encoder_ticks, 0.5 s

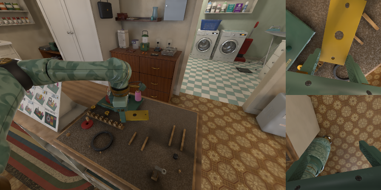R joints 145 76 -108 120 158 -132 93, 402 -363 232, -1 0 -100, 0 -100 0, 110. L joints 113 56 -98 117 128 -105 30, 466 248 109, 0 0 -100, -90 -45 0, 55. Torso joints 223. Base. Camera 197 36 470, 73 33 -60, 41 -91 0
3695,2911,815,3408,3846,549,3104,110,3334,2687,928,3381,3503,850,2391,55,223,0,0,2048

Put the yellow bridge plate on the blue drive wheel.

3694,2911,815,3407,3846,549,3104,110,3410,2675,874,3161,3568,823,2667,45,223,0,0,2048
